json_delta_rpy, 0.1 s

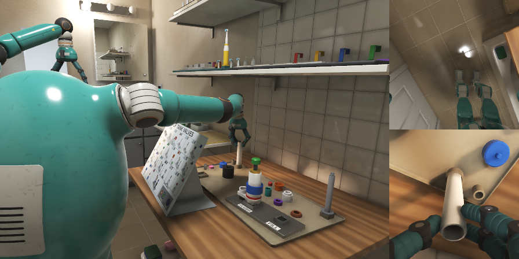R 574 -614 137, 20 -16 -97, 57 82 -2, 17, tips 0 -20 145, 12 15 147, -12 14 147. L 492 193 442, 0 0 -100, 0 -100 0, 126, tips 0 75 145, 12 -74 147, -12 -74 147. Base. Camera -646 -381 463, 98 0 -21, 0 -100 1

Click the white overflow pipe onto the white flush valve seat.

{"right": {"position": {"x": 0.0, "y": 0.0, "z": 1.0}, "grip": 0.00, "thumb": {"thumb_x": 0.0, "thumb_y": 4.1, "thumb_z": -2.9}, "index": {"index_x": 0.0, "index_y": -3.1, "index_z": -1.6}, "middle": {"middle_x": 0.0, "middle_y": -3.1, "middle_z": -2.1}}}
